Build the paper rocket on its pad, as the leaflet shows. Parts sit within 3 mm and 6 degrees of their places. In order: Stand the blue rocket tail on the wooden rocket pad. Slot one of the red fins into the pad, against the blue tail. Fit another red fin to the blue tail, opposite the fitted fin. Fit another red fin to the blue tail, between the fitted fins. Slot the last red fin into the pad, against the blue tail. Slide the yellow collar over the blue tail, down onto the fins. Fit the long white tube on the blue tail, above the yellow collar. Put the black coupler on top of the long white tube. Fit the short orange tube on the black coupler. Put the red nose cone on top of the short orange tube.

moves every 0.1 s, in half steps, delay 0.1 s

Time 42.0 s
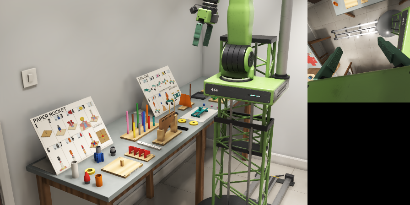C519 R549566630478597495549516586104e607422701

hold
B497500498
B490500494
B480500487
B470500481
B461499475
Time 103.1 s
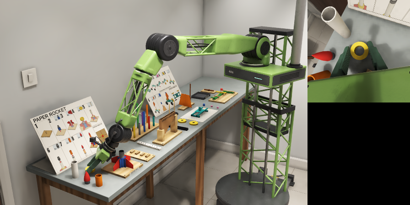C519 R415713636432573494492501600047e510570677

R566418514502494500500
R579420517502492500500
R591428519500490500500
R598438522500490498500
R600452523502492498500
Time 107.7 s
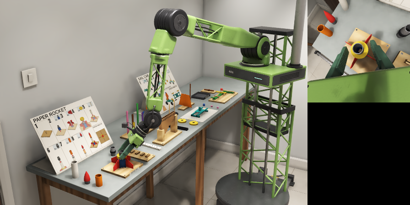C519 R453701644433573488482500598062e521543672

R450466475499500504497
R411482464498500511500
R390500458497500515497
R384502458495500517500
R386502459495500517500
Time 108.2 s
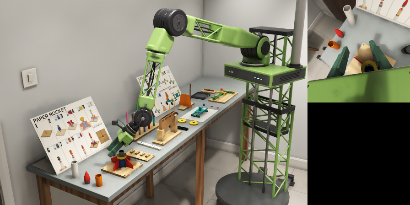C519 R433696636427567487482500598058e517550674

R390506460497500517500
R408514467498500513500
R433520481
R459520490
R478514494
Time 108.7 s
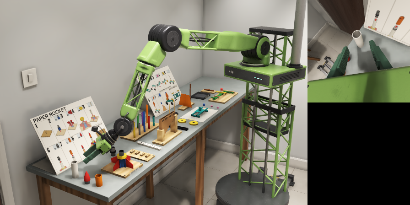C519 R409699628421560486482500598058e511566675

R491508496
R496504499
R496502501
hold
R500500498
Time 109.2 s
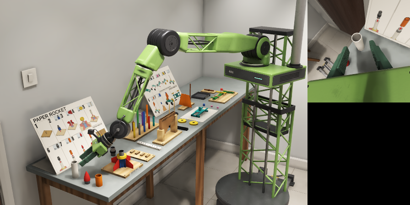C519 R407701628421560486482500598058e511568676

hold
hold
R494506499
R485512497500500500492
R473522495
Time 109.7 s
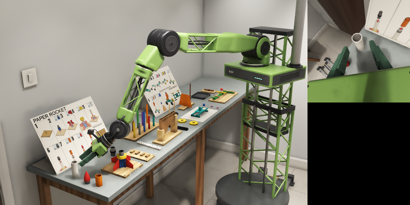C519 R406701627421559486482500598058e510570676

R464526493500500500487
R466528492
R472522493500500500497
R481514498
R487508498
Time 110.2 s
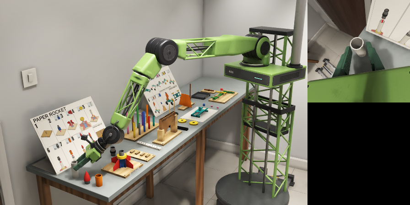C519 R398708625421560486482500598040e508581677

R494504499
hold
hold
hold
R500500500500500500486
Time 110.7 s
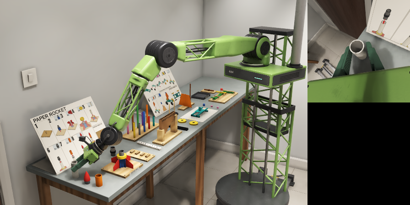C519 R397708625421560486482500598040e508582677

hold
hold
hold
R500494500
R502484502500500500495
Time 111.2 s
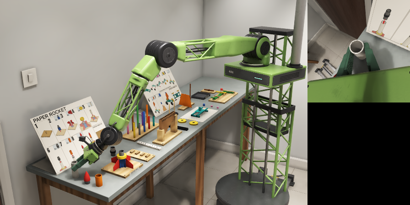C519 R397708625421560486482500598029e508582677

R520468508
R548454517
R576444524
R594446532
R601450535
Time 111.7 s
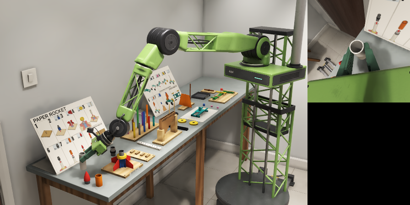C519 R411696630421559485482500598029e512561676

R603450535
R605450535
R605450536
R601452535
R598454534
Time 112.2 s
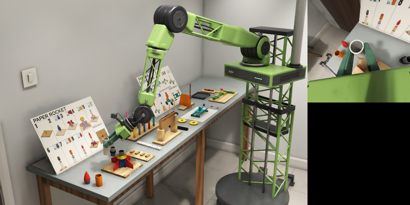C519 R439682640421559485482500598029e521537675

R581476527
R551508519
R522528508
R507524503
R502512500
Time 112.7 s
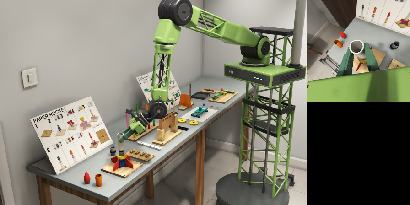C519 R452683644421560486482500598029e525533673

hold
R500504500
hold
hold
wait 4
R498504500
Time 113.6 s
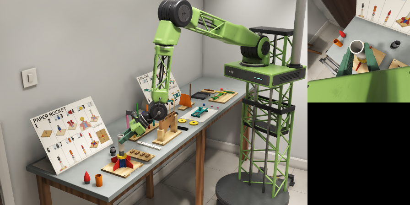C519 R452684644421560486482500598029e524534672

R498508500
R500510500
R500510500
R500510498
R500510500
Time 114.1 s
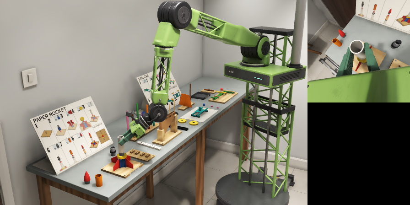C519 R451686644421560486482500598029e524537672

R500510500
R500510500
R500512500
R500512500
R500512500
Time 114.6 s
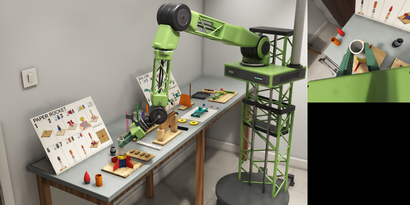C519 R451689644421560486482500598029e523539671

R500508500
hold
R500502500500500500516
hold
hold
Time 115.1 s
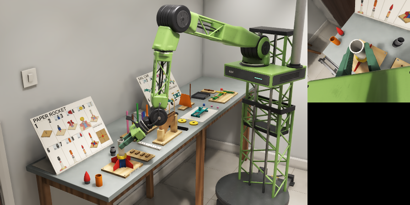C519 R451691644421560486482500598041e523541671

hold
hold
hold
R504488501
R509474502
R517452503
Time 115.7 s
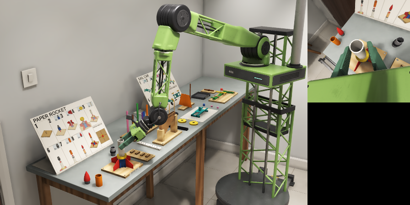C519 R452688644421559486482500598045e524538671

R524436506500500500503
R528424517500504498503
R527436535501508496504
R508488564501512496500
R491544587501516496500
